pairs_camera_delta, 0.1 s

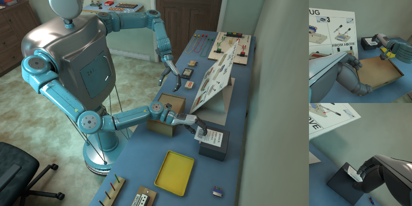R 205 131 835, 64 69 34, 67 -27 -69, 25, tips 15 27 124, 21 67 125, 4 67 125. L 68 -86 989, -38 91 14, -90 -40 15, 64, tips 15 -7 125, 21 -86 125, 4 -86 126. Base. Camera 783, -6 -70 -71

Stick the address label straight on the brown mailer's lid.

R: position x=+0 y=-5 z=-5 rotation rx=-0.1 ry=+0.0 rz=+0.0 grip=+1 thumb thumb_x=+0 thumb_y=-1 thumb_z=+0 index index_x=+0 index_y=+0 index_z=+0 middle middle_x=+0 middle_y=+1 middle_z=+0 | L: grip=-1 thumb thumb_x=+1 thumb_y=+0 thumb_z=+0 index index_x=+0 index_y=+1 index_z=+0 middle middle_x=+0 middle_y=+1 middle_z=+0 | base forward=+0 left=+0 turn_left=+0.0
